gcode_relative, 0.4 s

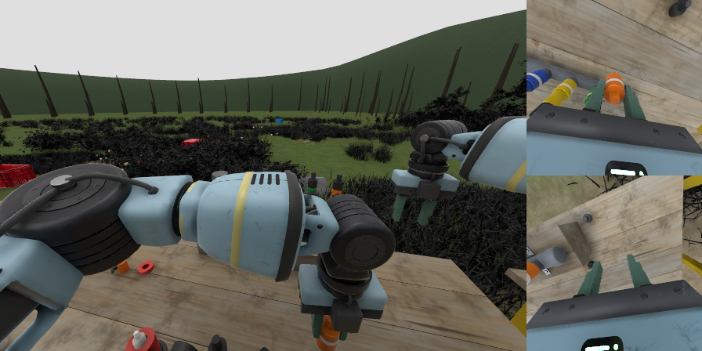R 602 -381 230, 0 -1 -100, -32 -95 1, 45. L 399 -112 147, 1 -1 -100, -8 -100 0, 32. Base. Camera 217 0 501, 93 0 -37, 0 -100 0

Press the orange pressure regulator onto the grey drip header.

T2 G91 G1 X-69.6 Y-22.3 Z-15.7 A0.0 B0.0 C0.0 S0.0
